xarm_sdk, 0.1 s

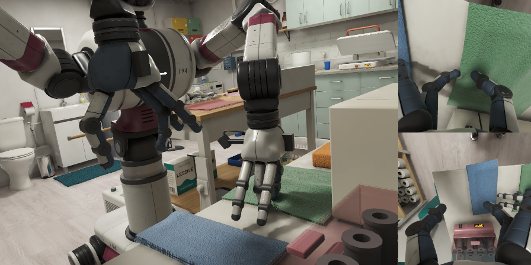R 550 -310 1002, 0 0 -100, 0 100 0, 72, tips 0 -46 145, 23 103 129, 0 44 147, -23 103 129. L 598 -61 839, 0 2 -100, -24 97 2, 21, tips 0 21 144, 23 -103 129, 0 -18 146, -23 -101 131. Camera 936 -527 1103, -73 65 -20, 68 72 -12
right.set_servo_cartesian([550.2, -310.0, 1001.6, -179.7, -0.2, -179.9])
right.set_gripper_position(487)
right.move_thumb(0.0, -45.8, 145.0)
right.move_index(23.0, 102.6, 129.0)
right.move_middle(0.0, 44.1, 146.6)
right.move_ring(-23.0, 102.6, 129.0)
left.set_servo_cartesian([598.2, -61.3, 838.6, 179.0, 0.3, -166.2])
left.set_gripper_position(143)
left.move_thumb(0.0, 21.0, 144.1)
left.move_index(23.0, -102.7, 128.9)
left.move_middle(0.0, -18.0, 146.4)
left.move_ring(-23.0, -100.6, 131.0)

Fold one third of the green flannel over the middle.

right.set_servo_cartesian([550.7, -310.1, 1001.0, -179.7, -0.3, -179.8])
right.set_gripper_position(482)
right.move_thumb(0.0, -46.1, 145.0)
right.move_index(23.0, 102.4, 129.1)
right.move_middle(0.0, 44.3, 146.7)
right.move_ring(-23.0, 102.4, 129.1)
left.set_servo_cartesian([601.4, -60.3, 835.0, 178.9, 0.3, -155.5])
left.set_gripper_position(74)
left.move_thumb(0.0, 16.8, 143.2)
left.move_index(23.0, -97.1, 133.4)
left.move_middle(0.0, -11.4, 144.3)
left.move_ring(-23.0, -98.6, 133.0)
